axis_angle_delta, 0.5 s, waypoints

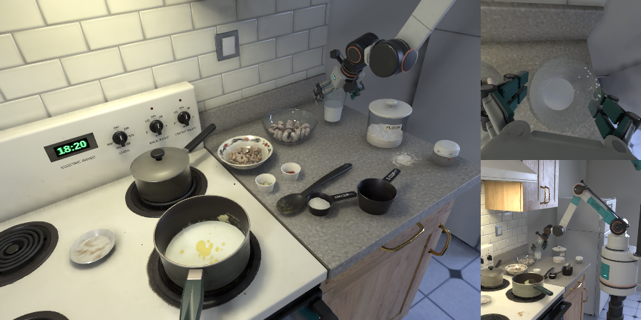R 522 -543 93, 25 -51 -82, -90 -44 0, 120. Camera 554 569 589, 24 -79 -57, -97 -24 -7

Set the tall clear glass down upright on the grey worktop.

position: -3.3 6.1 8.9
